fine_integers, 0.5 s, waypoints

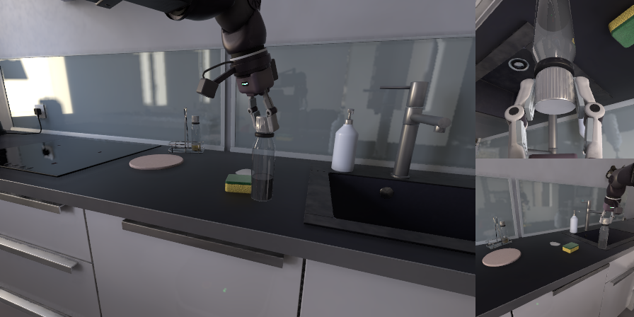R 646 -293 1126, 29 -21 -93, 59 80 0, 32. Camera 212 -385 1174, 92 31 -26, 32 -95 2
64565,-29337,112575,8720,26498,-1641,3159

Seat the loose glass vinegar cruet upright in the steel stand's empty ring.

64555,-29342,113207,8735,26546,-1622,0
